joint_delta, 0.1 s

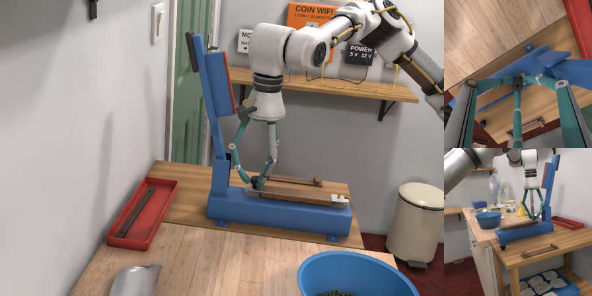R joints 144 -5 -108 78 133 -81 124, 591 175 94, 0 0 -100, 62 -78 0, 23, tips 0 -18 200, 15 9 199, -17 8 200. Torso joints 168. Camera 439 1080 545, 23 -89 -39, -96 -28 8

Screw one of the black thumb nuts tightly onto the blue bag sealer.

R450518564506432458156504t500498500i501500500m498502500
